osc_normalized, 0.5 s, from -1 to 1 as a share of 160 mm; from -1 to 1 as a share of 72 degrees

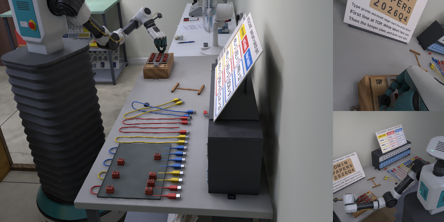R 524 -311 928, 1 0 -100, -27 -96 0, 10, tips 13 30 124, 15 64 125, 7 45 63, -10 43 56, -22 42 51. Base. Camera -1095 -1350 1570, 74 47 -48, 51 -86 -7

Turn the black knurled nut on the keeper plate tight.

[0.000, 0.000, 0.021, -0.001, -0.004, 0.117, 0.72, -0.022, -0.110, 0.022, -0.009, 0.087, 0.019, 0.000, 0.000, 0.000, 0.000, 0.000, 0.000, 0.000, 0.000, 0.000, 0.000, 0.000, 0.000]
